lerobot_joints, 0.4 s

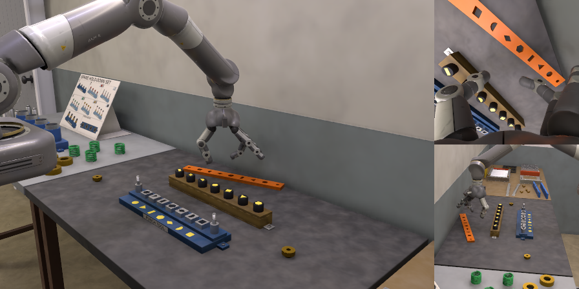R joints 6 60 13 68 -31 63 31, 749 9 944, 0 0 -100, 78 -63 0, 59, tips 0 -47 173, 30 125 157, 0 35 161, -30 125 157. Torso joints 879. Camera -182 -915 1382, 67 69 -29, 71 -70 0
{"j1.pos": 6.4, "j2.pos": 60.1, "j3.pos": 13.0, "j4.pos": 68.0, "j5.pos": -31.1, "j6.pos": 62.7, "j7.pos": 30.7, "grip.pos": 39, "thumb_x.pos": 0.0, "thumb_y.pos": -47.1, "thumb_z.pos": 173.3, "index_x.pos": 30.3, "index_y.pos": 125.1, "index_z.pos": 156.6, "middle_x.pos": 0.0, "middle_y.pos": 35.0, "middle_z.pos": 160.7, "ring_x.pos": -30.3, "ring_y.pos": 124.7, "ring_z.pos": 156.8, "t1.pos": 879.4}

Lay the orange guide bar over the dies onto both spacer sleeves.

{"j1.pos": 2.0, "j2.pos": 62.5, "j3.pos": 5.7, "j4.pos": 63.4, "j5.pos": -23.6, "j6.pos": 64.1, "j7.pos": 59.8, "grip.pos": 23, "thumb_x.pos": 0.0, "thumb_y.pos": -35.5, "thumb_z.pos": 164.7, "index_x.pos": 30.3, "index_y.pos": 122.1, "index_z.pos": 159.6, "middle_x.pos": 0.0, "middle_y.pos": 29.0, "middle_z.pos": 158.2, "ring_x.pos": -30.3, "ring_y.pos": 122.1, "ring_z.pos": 159.3, "t1.pos": 879.4}
